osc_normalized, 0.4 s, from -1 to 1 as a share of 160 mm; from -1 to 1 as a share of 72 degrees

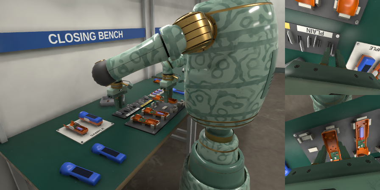R 299 -60 74, 0 -1 -100, 4 100 -1, 38. L 509 136 57, 0 -1 -100, 3 100 -1, 18. Base. Camera -124 774 452, 55 -76 -35, -82 -57 -5

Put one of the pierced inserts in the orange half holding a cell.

[0.004, 0.036, -0.043, 0.002, 0.004, 0.014, 0.49, 0.032, -0.003, -0.039, 0.002, 0.011, 0.000, 0.67, 0.000, 0.000, 0.000]
